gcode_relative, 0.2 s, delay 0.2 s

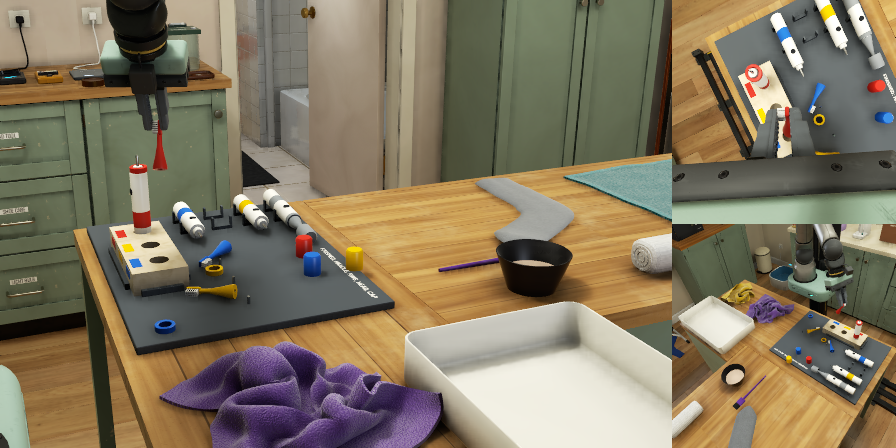R 369 452 243, 15 39 -91, 93 -36 0, 12. Base. Camera 142 -773 524, 36 87 -34, 92 -38 0

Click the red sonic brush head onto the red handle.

G91 G1 X-6.9 Y22.7 Z6.3 A5.5 B-1.3 C5.3 S0.0
